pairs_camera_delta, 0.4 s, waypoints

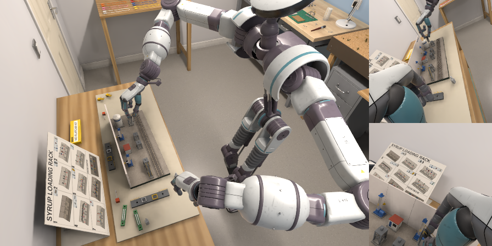R -279 -46 1301, -8 87 48, -83 21 -52, 1, tips 22 42 153, 24 72 155, 9 55 82. L 18 275 939, 1 68 74, 68 53 -50, 51, tips 22 -22 153, 30 -93 155, 6 -94 155. Base. Camera 1958, -1 -68 -74

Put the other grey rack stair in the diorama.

R: position x=-34 y=-43 z=+81 rotation rx=-0.4 ry=+7.3 rz=+12.8 grip=-1 thumb thumb_x=+1 thumb_y=+5 thumb_z=-1 index index_x=+1 index_y=-5 index_z=-2 middle middle_x=+0 middle_y=+0 middle_z=+1 | L: position x=+0 y=+0 z=-1 rotation rx=-0.1 ry=+0.0 rz=+0.0 thumb thumb_x=+0 thumb_y=+1 thumb_z=+0 middle middle_x=+0 middle_y=+0 middle_z=+0 | base forward=+0 left=+0 turn_left=+0.0
